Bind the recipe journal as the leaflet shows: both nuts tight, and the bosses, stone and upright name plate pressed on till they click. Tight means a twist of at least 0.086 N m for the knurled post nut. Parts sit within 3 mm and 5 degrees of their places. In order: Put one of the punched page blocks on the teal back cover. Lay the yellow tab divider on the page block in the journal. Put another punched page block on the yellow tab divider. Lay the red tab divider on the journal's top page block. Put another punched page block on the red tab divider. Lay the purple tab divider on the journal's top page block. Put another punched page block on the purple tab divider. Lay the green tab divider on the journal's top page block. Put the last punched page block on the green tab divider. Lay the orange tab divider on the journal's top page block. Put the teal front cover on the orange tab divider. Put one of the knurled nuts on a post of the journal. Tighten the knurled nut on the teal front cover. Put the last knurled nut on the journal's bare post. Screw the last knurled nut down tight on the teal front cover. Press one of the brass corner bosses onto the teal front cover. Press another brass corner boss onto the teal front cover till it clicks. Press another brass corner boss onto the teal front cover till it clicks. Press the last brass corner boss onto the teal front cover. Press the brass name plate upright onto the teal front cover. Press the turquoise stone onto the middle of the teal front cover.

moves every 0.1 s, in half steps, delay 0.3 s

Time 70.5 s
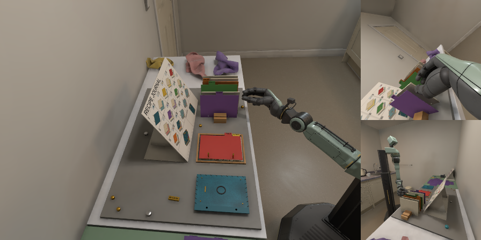C542 R562671478403500525525500597011t519541649i531571650m509571650r486548580e662683366

R482498501
R489500501
hold
hold
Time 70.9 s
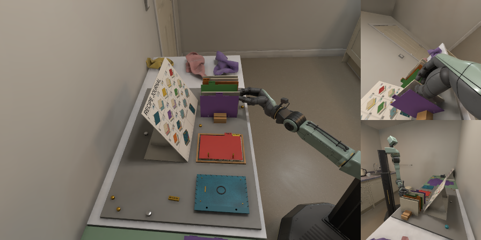C542 R556671479403500525525500597011t519541649i531571650m509571650r486548580e659683369

hold
Rt500503500i500497500m500496500
Rt500505500i500495500m500494500
Ri500495500
Rt500504500i500495500m500494500
Rt500499500i500495500m500499500
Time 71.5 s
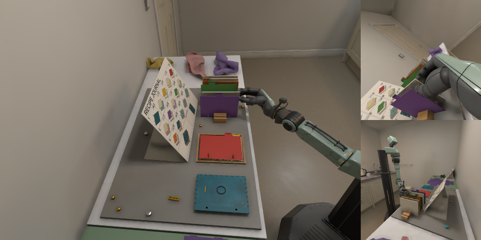C542 R555671479403500525525501597010t519541649i531570650m509571650r486548580e658683370

Rt501510497i499496498m499495497r500500499
Rt502521492i498492496m499491494r500500497
Rt504530487i497489494m498487493r500500496
hold
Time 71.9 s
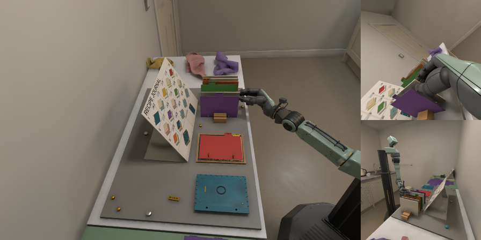C542 R555671479403500525525501597002t519544649i531565650m509565651r486548580e658683370

Ri497487495r500500497
Rt504526489m500487493r500500497
Rr500500497
Rr500501497
